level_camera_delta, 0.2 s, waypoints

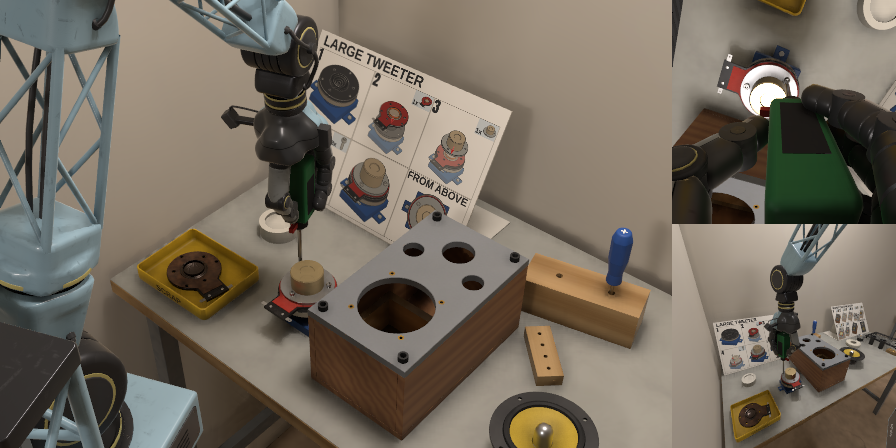R -76 907 1130, 4 100 2, 38 -3 92, 36, tips 0 -22 177, 30 22 179, 0 37 179, -30 16 179. Camera 1125, -1 65 76, 100 2 0

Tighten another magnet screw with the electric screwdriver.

R479490491501506500485t500520493i500493498m500476494r500501500
